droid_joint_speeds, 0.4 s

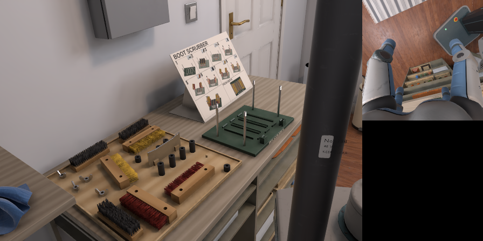R joints 64 -38 -6 108 0 78 -116, 398 -278 246, 0 0 -100, 0 100 0, 160, tips 0 -93 158, 93 0 158, 0 93 158, -93 0 158. Torso joints 535. Base. Camera -412 245 584, 85 24 -47, 23 -97 -8

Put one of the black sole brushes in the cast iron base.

[0.00, 0.00, -0.01, 0.00, 0.00, 0.00, 0.00, 0.00, 0.000, 0.000, 0.000, 0.000, 0.000, 0.000, 0.000, 0.000, 0.000, 0.000, 0.000, 0.000, 0.000, 0.020, 0.002, 0.561]
